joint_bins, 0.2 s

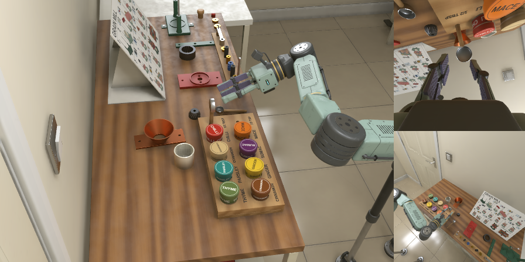R joints -2 107 87 120 -42 -102 93, 658 -399 985, 90 -18 -40, 29 93 24, 47. Torso joints 589. Base. Camera 1145 501 1817, -29 -66 -70, -92 39 1

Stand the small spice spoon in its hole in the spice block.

136 120 107 100 85 129 149 100 128 128 128 128
